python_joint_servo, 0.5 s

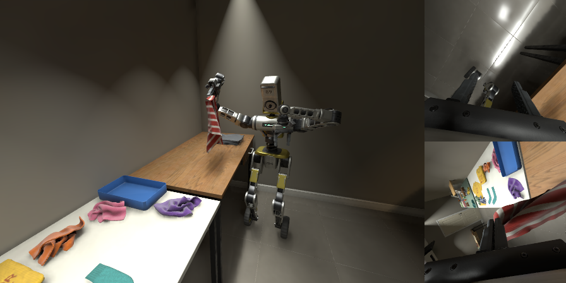R joints 143 62 -80 90 -91 98 -62, 429 -360 1377, 82 0 -57, -57 0 -82, 2. L joints 114 37 -90 104 -72 100 -81, 411 136 1082, 8 4 -100, 51 -86 0, 66. Torso joints 378. Base. Camera 1523 269 1430, -83 -47 -29, -48 88 -3
right.servo_j([2.491, 1.081, -1.394, 1.569, -1.587, 1.710, -1.085])
right.gripper.move(0.002)
left.servo_j([1.998, 0.643, -1.570, 1.813, -1.261, 1.745, -1.412])
left.gripper.move(0.066)
torso.move(0.378)
base.move(0.000, 0.000, 0.000)

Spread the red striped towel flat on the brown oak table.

right.servo_j([2.493, 1.081, -1.393, 1.570, -1.587, 1.712, -1.085])
left.servo_j([1.998, 0.643, -1.569, 1.814, -1.260, 1.745, -1.412])
base.move(0.144, 0.000, 0.002)
